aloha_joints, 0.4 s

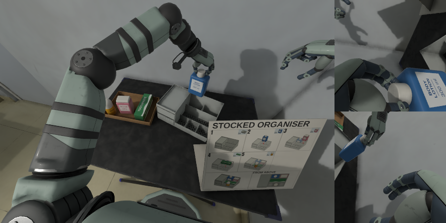R joints 161 43 23 83 18 -49 -77, 556 -292 1090, 24 7 -97, 61 77 21, 40, tips 12 13 105, 20 66 106, 6 65 105, -8 34 55. L joints 116 10 83 56 56 -29 -122, 619 -23 1003, 38 -1 -92, -4 100 -2, 26, tips 13 -19 105, 20 -57 106, 6 -57 105, -8 -36 47. Torso joints 595. Base. Head 13 51. Camera 130 15 1322, 61 14 -78, 22 -97 0
[2.027, 0.177, 1.456, 0.972, 0.972, -0.513, -2.130, 0.32, 0.013, -0.019, 0.105, 0.020, -0.057, 0.106, 0.006, -0.057, 0.105, -0.008, -0.036, 0.047, 2.811, 0.755, 0.399, 1.447, 0.319, -0.847, -1.340, 0.50, 0.012, 0.013, 0.105, 0.020, 0.066, 0.106, 0.006, 0.065, 0.105, -0.008, 0.034, 0.055, 0.595, 0.000, 0.000, 0.000, 0.226, 0.895]

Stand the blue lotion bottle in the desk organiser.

[2.029, 0.150, 1.448, 0.945, 0.963, -0.529, -2.131, 0.14, 0.016, -0.049, 0.093, 0.018, -0.041, 0.100, 0.005, -0.042, 0.099, -0.008, -0.035, 0.047, 2.812, 0.755, 0.399, 1.448, 0.319, -0.846, -1.340, 0.50, 0.012, 0.012, 0.105, 0.020, 0.066, 0.106, 0.006, 0.065, 0.105, -0.008, 0.034, 0.055, 0.595, 0.000, 0.000, 0.000, 0.225, 0.896]
